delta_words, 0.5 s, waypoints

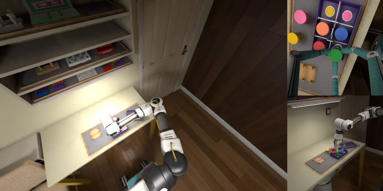R -279 1033 367, -9 99 10, 32 13 -94, 32, tips 0 -22 199, 21 12 199, -19 11 199. Camera 1111, 0 80 60, 100 0 0

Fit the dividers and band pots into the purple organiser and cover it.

R left 1 down 27 near 1 close 15t500508498i488491496m511494497
